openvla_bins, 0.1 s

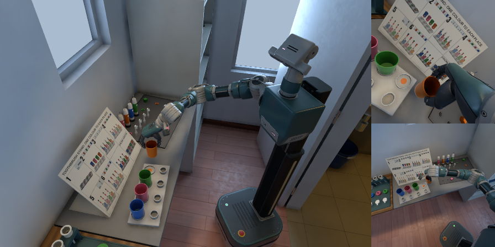R -170 107 1187, -1 74 67, -100 -1 -1, 48, tips 14 14 125, 24 78 125, 6 76 125, -10 42 56, -22 42 51. Base. Camera 1002, 2 -75 -66

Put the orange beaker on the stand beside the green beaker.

126 138 121 129 125 125 89 128 128 128 128 128 128 128 128 128 128 128 128 128 128 128 128 128 128
